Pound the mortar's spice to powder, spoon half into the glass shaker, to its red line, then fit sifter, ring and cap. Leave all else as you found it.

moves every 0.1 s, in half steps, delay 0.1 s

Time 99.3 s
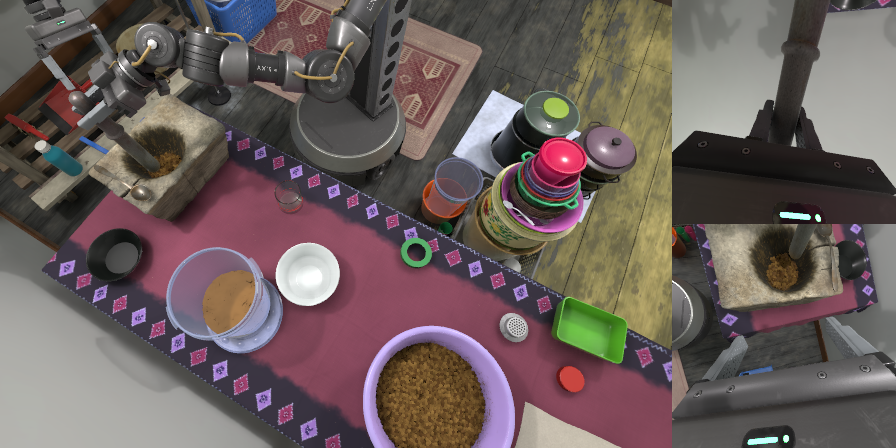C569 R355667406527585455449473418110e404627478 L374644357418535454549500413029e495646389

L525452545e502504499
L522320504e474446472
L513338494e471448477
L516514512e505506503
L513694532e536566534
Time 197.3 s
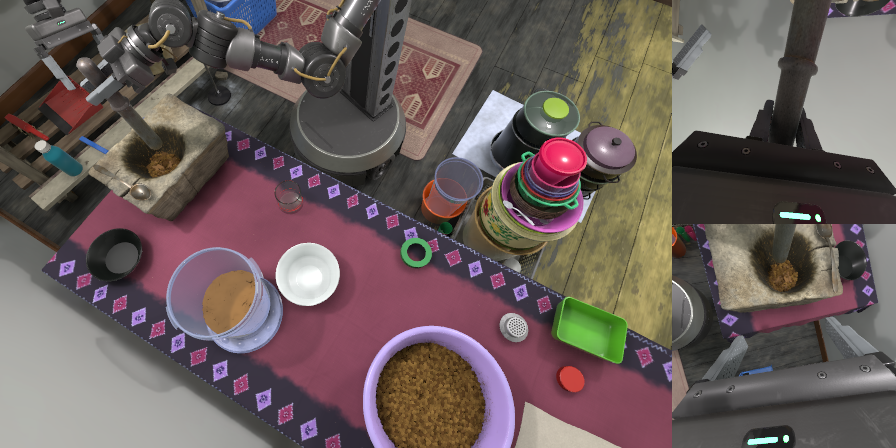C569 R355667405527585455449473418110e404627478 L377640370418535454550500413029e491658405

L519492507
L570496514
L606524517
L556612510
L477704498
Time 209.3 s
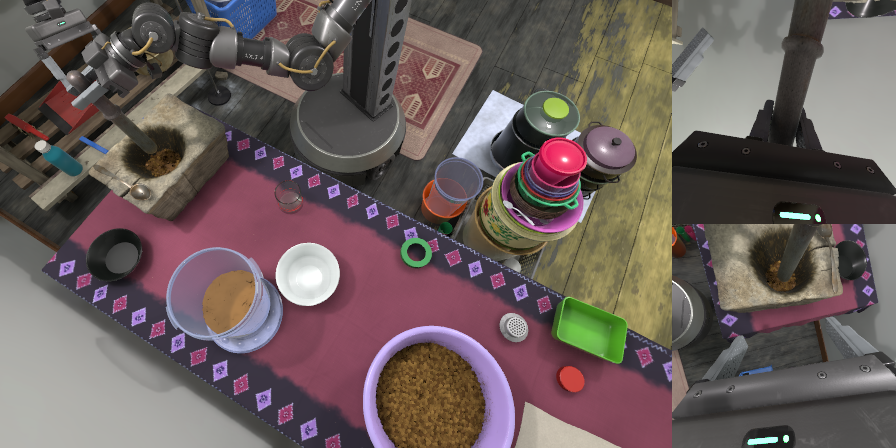C569 R355667405527585455449473418110e404627478 L365642371419535453550500413029e482653408

L576660482e579576502
L554452484e521504478
L511322495e461444471
L492334500
L507512504
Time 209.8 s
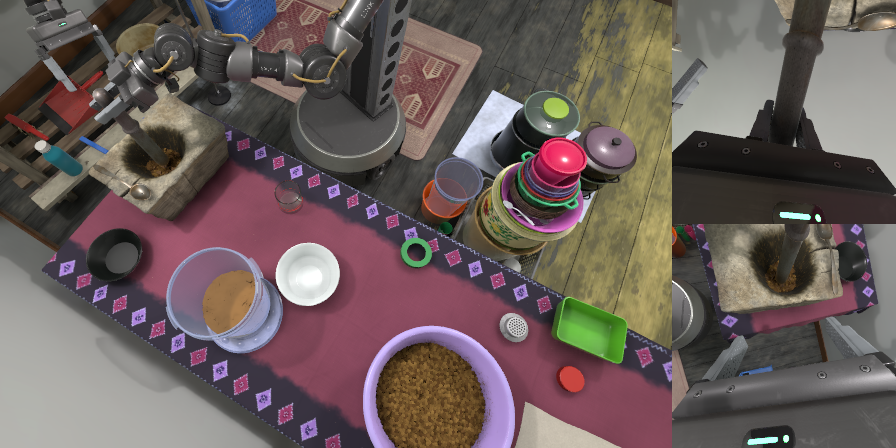C569 R355667404527585455449473418110e404627478 L372647368418534453550500413029e489658406

L532690496
L539674508
L517458547
L490330586e439450498
L473340594e435446499
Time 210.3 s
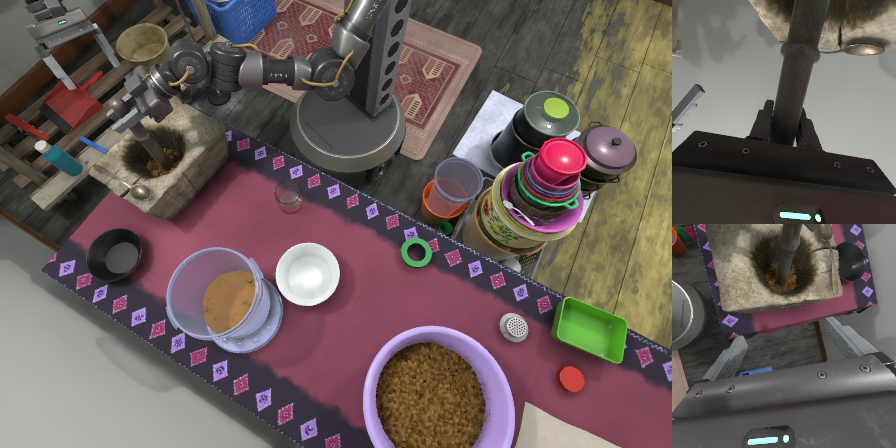C569 R356666405527585455449473418110e404627478 L376660371419535453550500413029e495665409

L493506552e492498508
L518678474e552552515
L529662430e555546504
L514456453e493482483
L495316497e444438478
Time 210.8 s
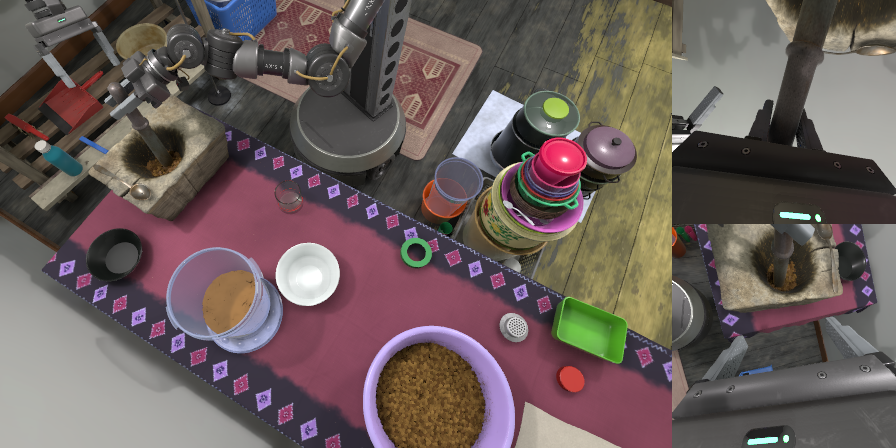C569 R356666405527585455449473418110e404627478 L375663375419533452550498414031e495665409

L489332513e444442486
L502510506e495498503
L510694475501500502492e543550522
L529696469e557558518
L546514502e534522495
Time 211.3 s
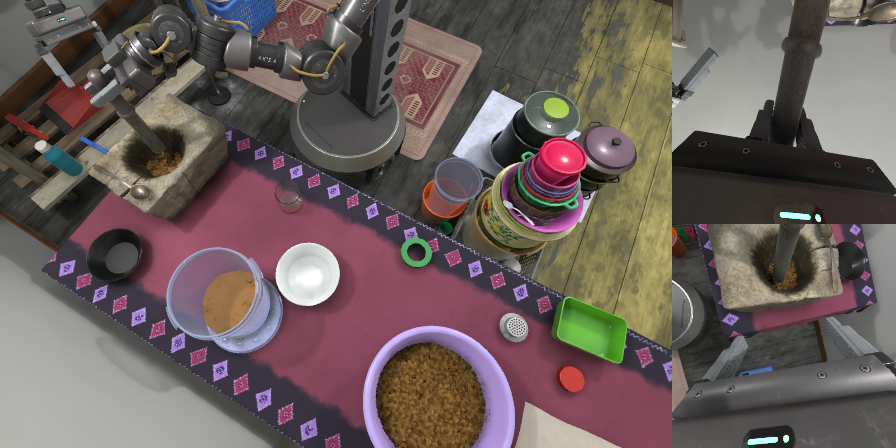C569 R355666406527585455449472418110e404627478 L373655373418534454550501413029e492662407

L556350547e497486482
L553322558e483478484
L554386556e497490490
L527542522e527520501
L483666474e533532516
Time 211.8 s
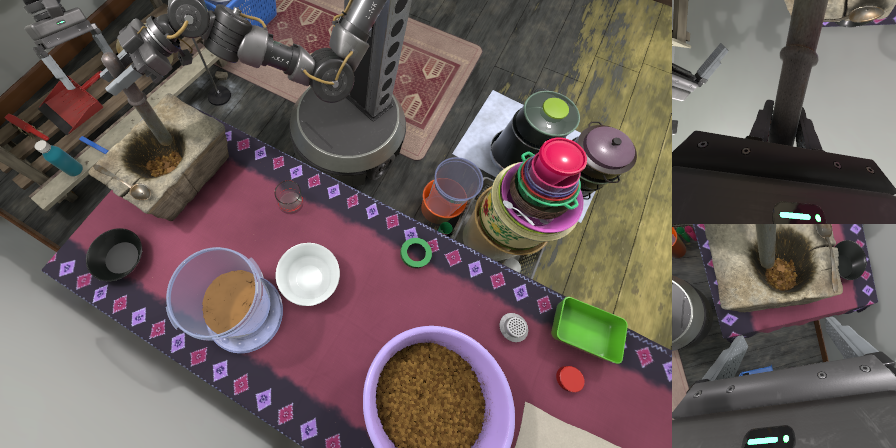C569 R355667406527585455449473418110e404627478 L385641379419535454550500413029e497663405

L457688449e511522520
L466498472e466476497
L489320505e432436479
L499310519e438442484
L501440512e474478497
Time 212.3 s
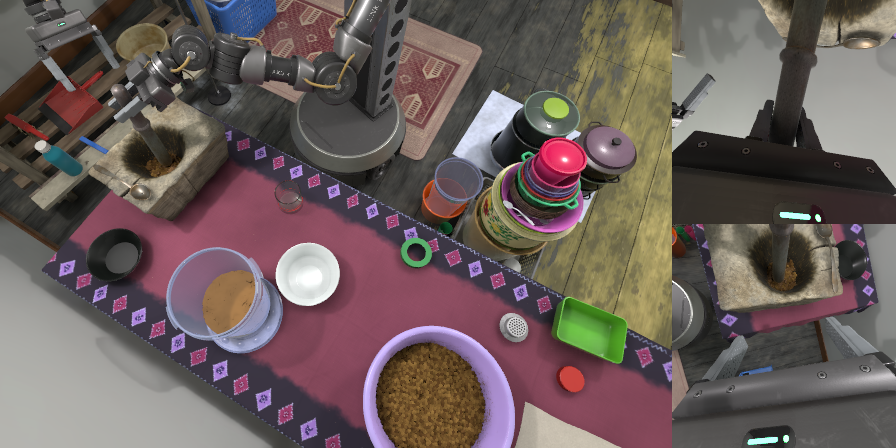C569 R355667405527585455449473418110e404627478 L378651373419535454550500413029e496663405

L488634493e519528516
L478714473e528540526
L489564476e501500502
L504338491e455444473
L510302499e450440474
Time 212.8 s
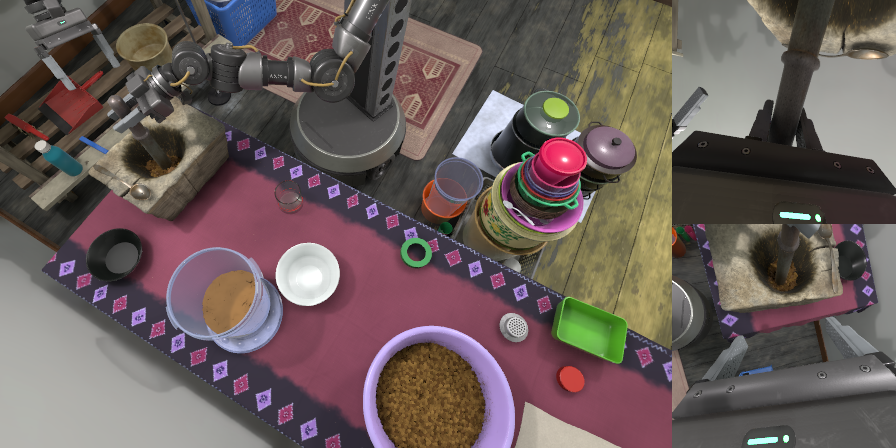C569 R355667405527585455449473418110e404627478 L375664371418534453549499413029e497664406

L507386502
L508474506
hold
hold
hold
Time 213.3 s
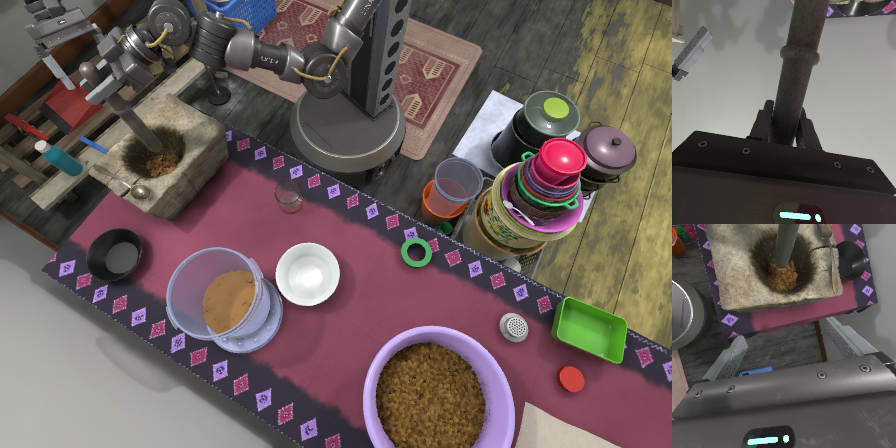C569 R355667405527585455449473418110e404627478 L376640370419535453550500413029e491657403

hold
L566494491500500500490
L612518476
L574616482
L486710508
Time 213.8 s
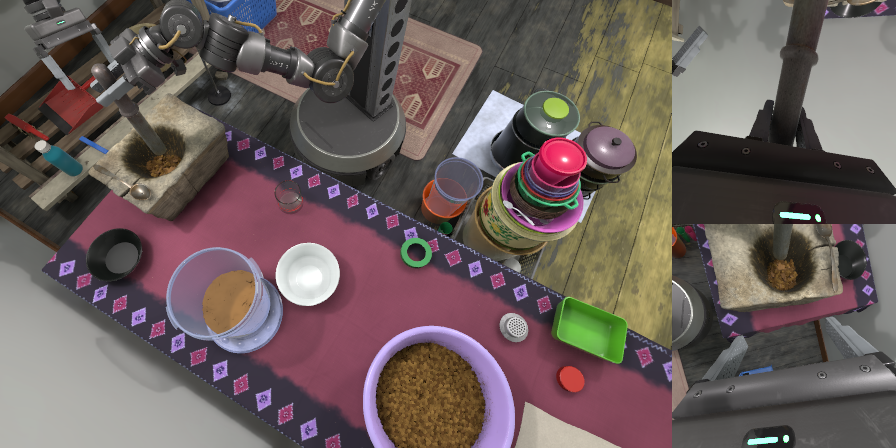C569 R354667406527585455449473418110e404627478 L385641368418534453550500413029e498662403

L449616526
L473392524
L504308514
L514358513
L504558515
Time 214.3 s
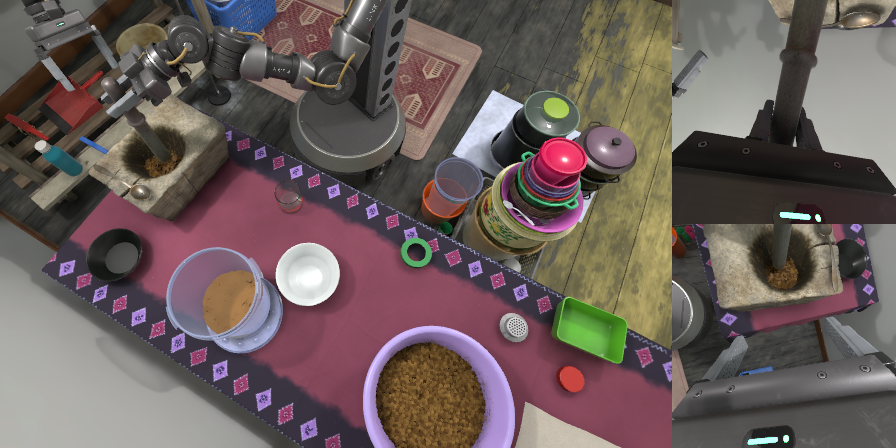C569 R354668405527585455449473418110e404627478 L381643370418534453550500413029e496662404

L473708514
L474662486e518522512
L496426445e472456464
L519308423e453424442
L525338423
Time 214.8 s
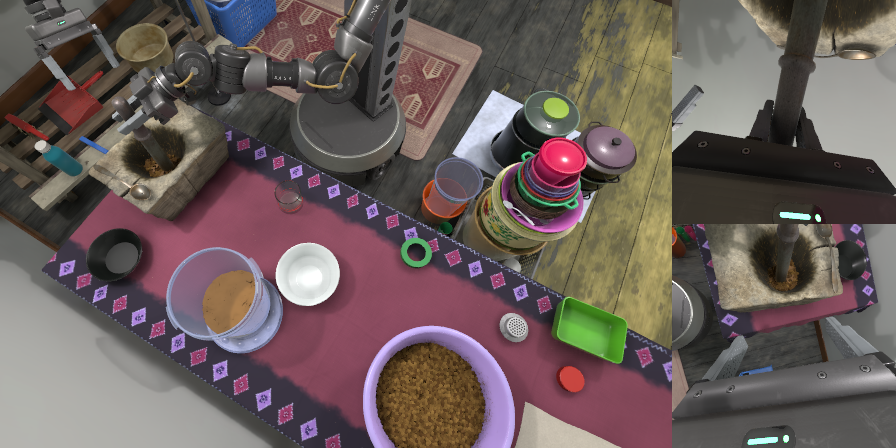C569 R354667405527585455449473418110e404627478 L378660367419536454549501413029e498664405

L515528477
L492694541
L488650570
L500426548
L517298510
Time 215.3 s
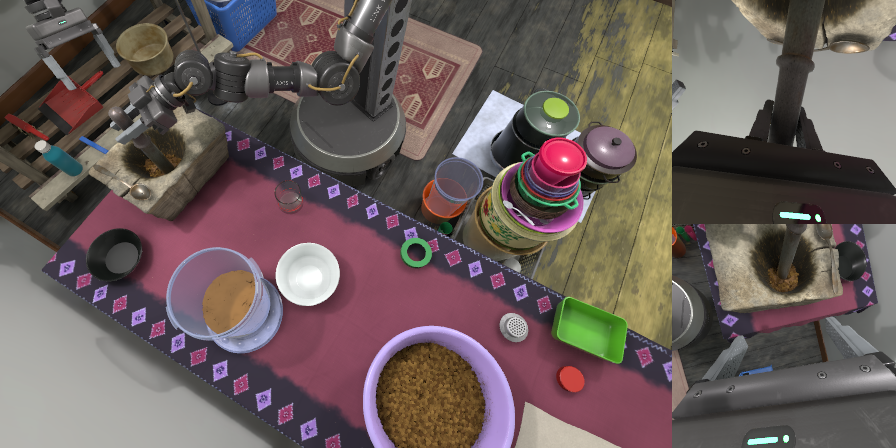C569 R355667405527585455449473418110e404627478 L378665365418534455549502413030e499666406

L520336505
L513540519
L496708532
L474664519
L452432484
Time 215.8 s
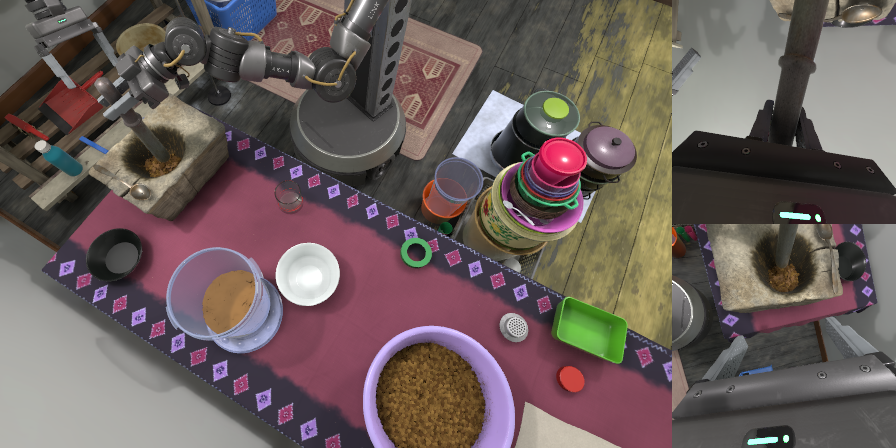C569 R355666406527585455449473418110e404627478 L380656368418534454549501413029e498665406

L439304456e395382462
L442338460
L486538495
L535696530
L559654542
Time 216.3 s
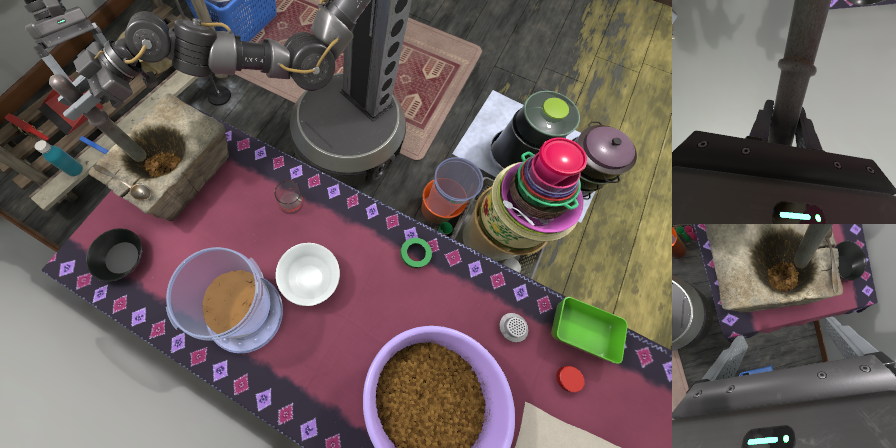C569 R355666406527585455449473418110e404627478 L367642362418533453549500413029e485652403

L544428524
L517296502
L506350500
L515544510e516516500
L526710518e567574526
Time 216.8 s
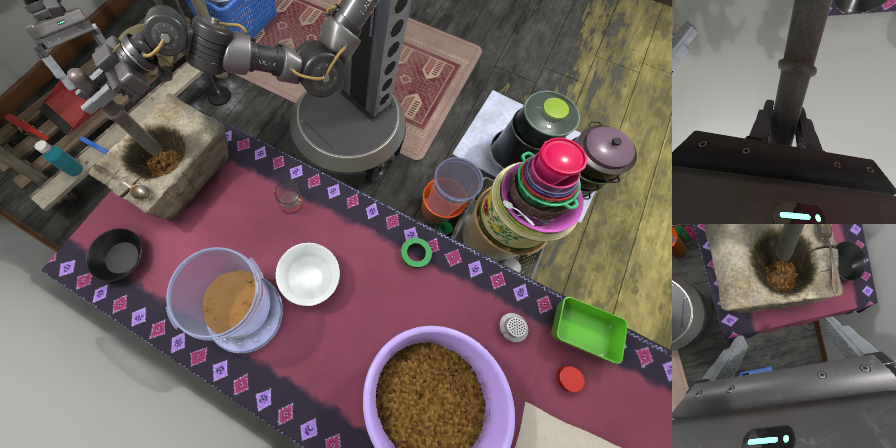C569 R355666406527585455449473418110e404627478 L375640366419535454549500413029e489656404

L512662528
L470434541
L434294547
L427338551
L479538528
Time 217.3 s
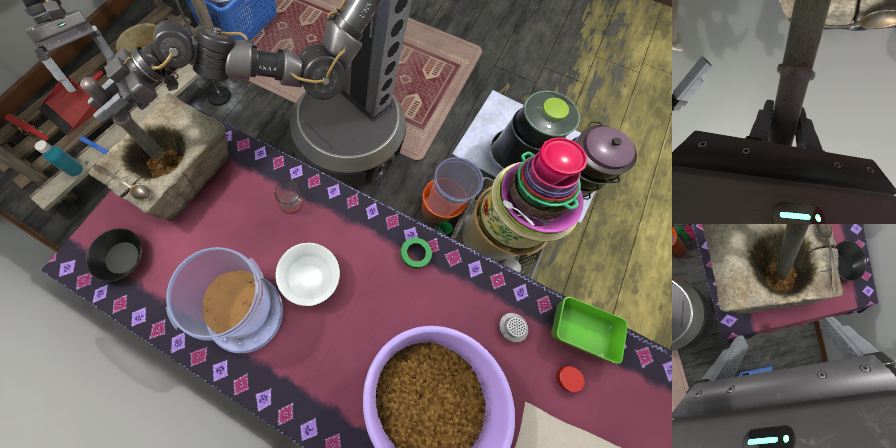C569 R355667404527585455449473418110e404627478 L370645371418534454549500413029e487657407

L541700489e566570515
L571652464e578566496
L547430473e511488472
L508286498e450434470
L496338509e452442482
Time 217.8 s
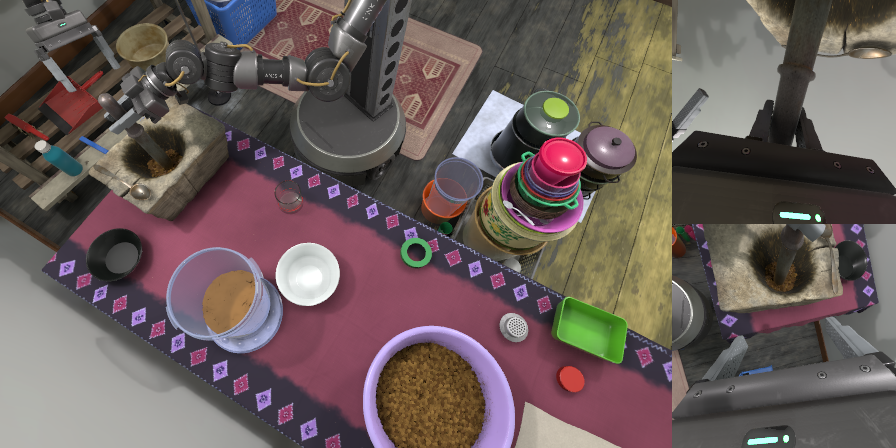C569 R355667404527585456449473418110e404627478 L373659369419535454549500413029e493662407

L510542506e511512503
L529714484e564570522
L539672500e560564521
L526444549e495500503
L506292592e442450491
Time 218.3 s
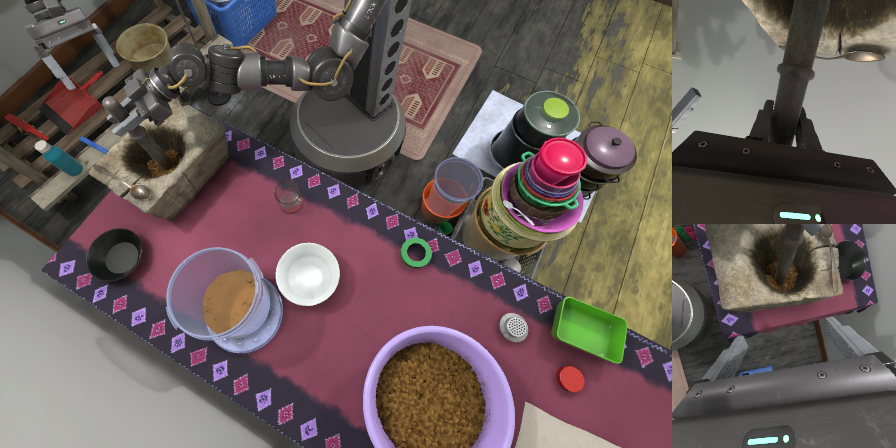C569 R355667405527585455449473418110e404627478 L376667368418534453550501413029e497666408

L498334600e446454498
L501514551e498504509
L506688467e550548516
L513668424e548538502
L507480450e493484483
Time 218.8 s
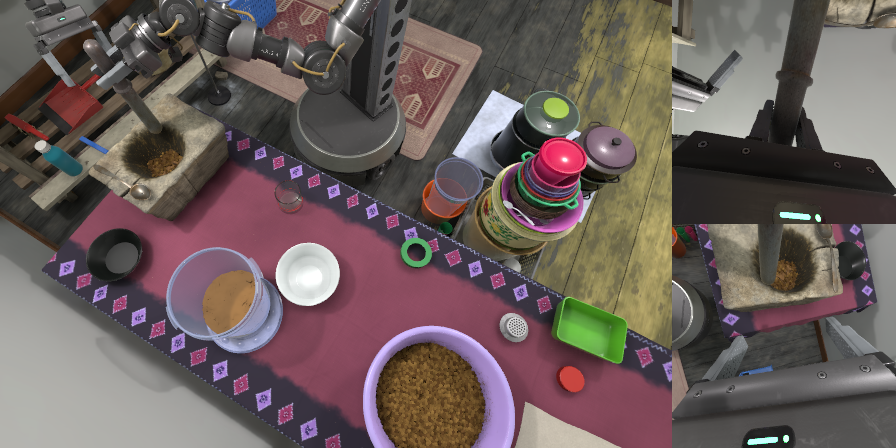C569 R355666407527585454449472418110e404627478 L376651381418533453550500413029e493663407

L491290498e439434473
L496320522
L504512514
L508696477
L523696463
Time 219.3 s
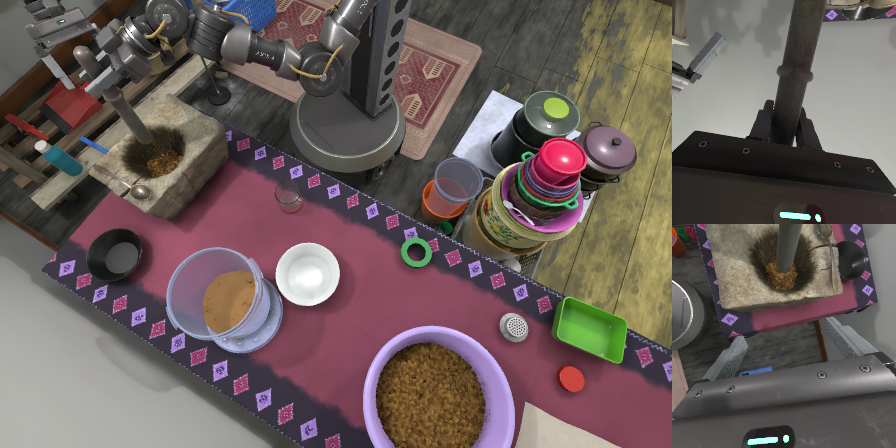C569 R355666407527585454449472418110e404628478 L375642376418534454549500413029e491659405

L545522490
L556318533
L566304553e488474478
L567382550e505492486
L531544516
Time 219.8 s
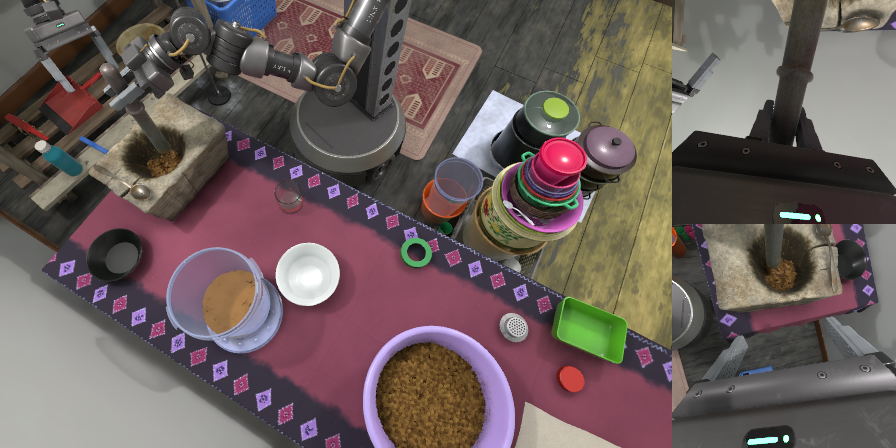C569 R354667405527585455449473418110e404627478 L384644375419535454549500413029e498663404

L474670474
L445690457
L461498479
L489302511
L508290523
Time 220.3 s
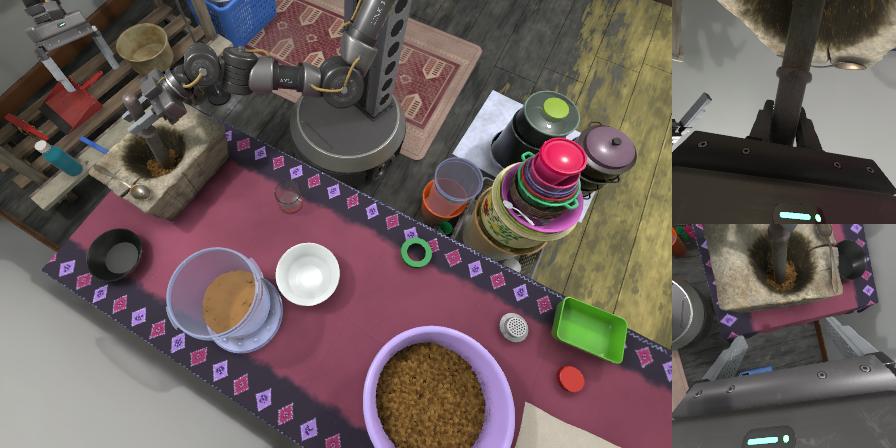C569 R354668404527585455449473418110e404627478 L380665372419535453550500413029e501667406

L507442519e478478494
L486638495
L470722475
L483568476
L501328489
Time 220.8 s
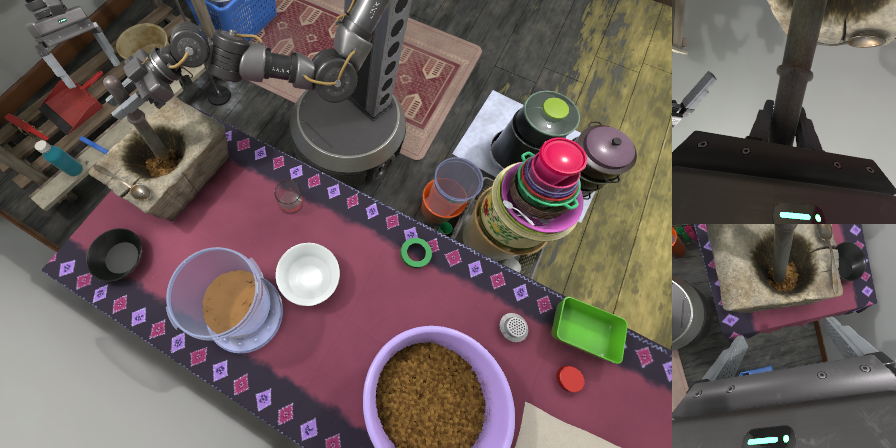C569 R355667405527585455449473418110e404627478 L377664373418535454550501413029e498665406

L510280508e446434469
L513374509
hold
hold
L501494498
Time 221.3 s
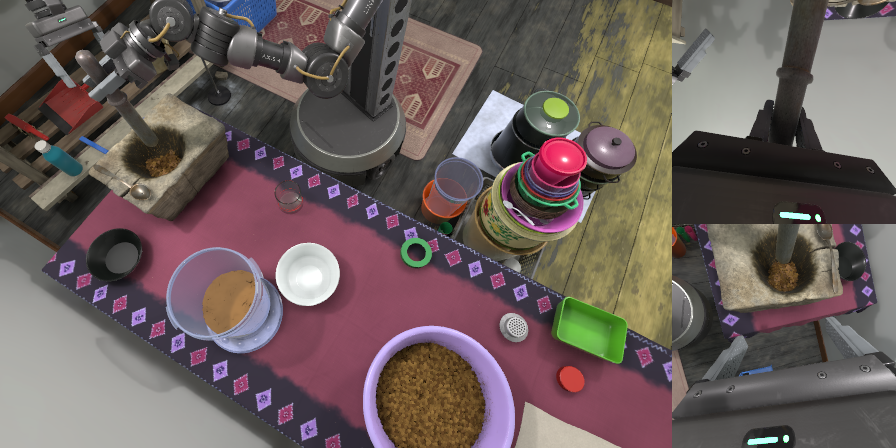C569 R355666406527585455449472418110e404627478 L378639371419535454550500413029e492657402

L535492493
L592492471
L593558467
L523666494
L462690527
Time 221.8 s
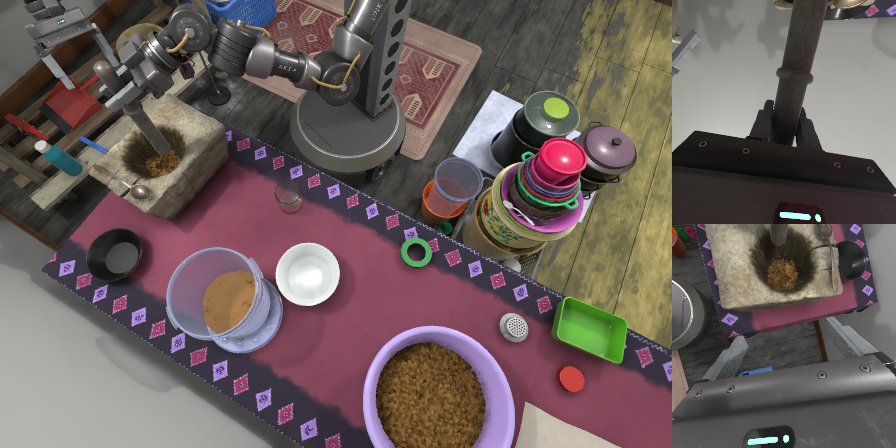C569 R355666406527585455449473418110e404627478 L388643366418534453550500413029e501663401

L461506533
L492314523
L514298515
L519446516
L490654517
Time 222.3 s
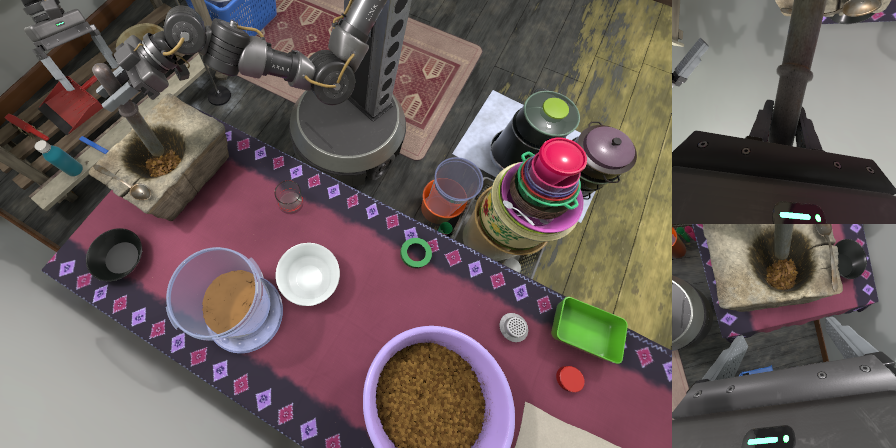C569 R354667405527585455449473418110e404627478 L383640370419535454550500413029e496661403

L468708504
L475540467e487484491
L492318432e441418452
L508296421
L510440454
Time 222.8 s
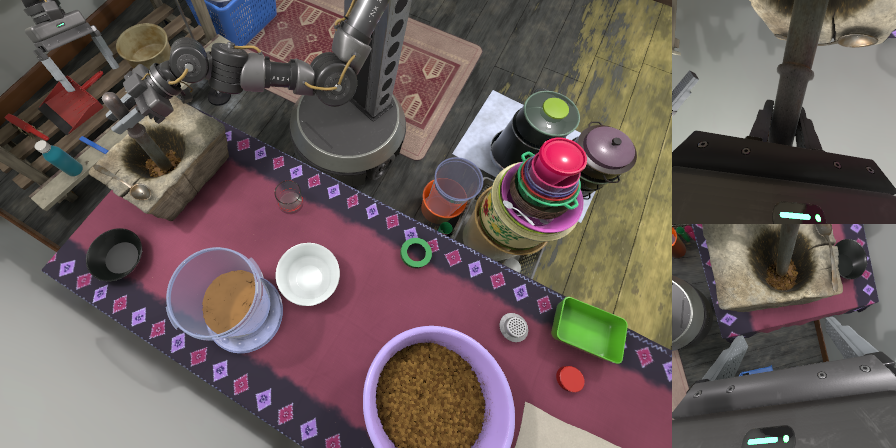C569 R354668405527585455449473418110e404627478 L378652364418535454550501413029e497661402

L502644516
L500694560
L506528561
L514312527
L520298505
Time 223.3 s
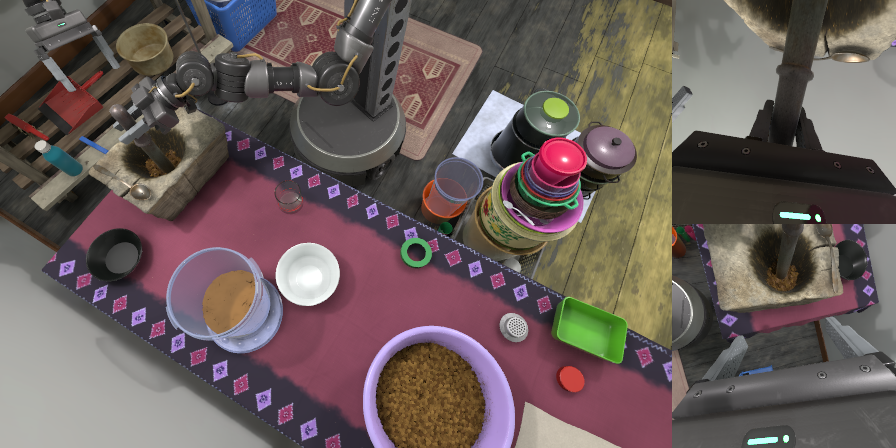C569 R354667405527585455449473418110e404627478 L378664366419535454550501413029e499666406

L520448511
L506656523
L490708525e542556532
L463536508e471486506
L435312482e396400474
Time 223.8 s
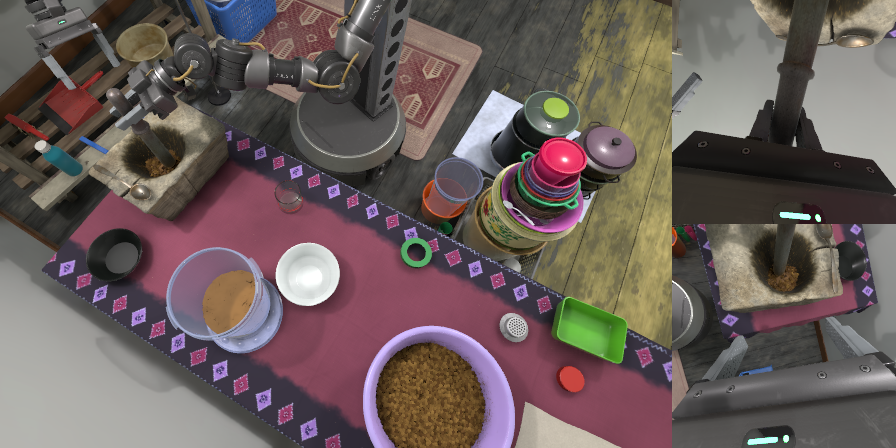C569 R355667405527585455449473418110e404627478 L380666369419535454549500413029e500667407

L429300475e387384474
L456444489e441442497
L516648512e533550522
L561696527e578592529
L562528523e542538501
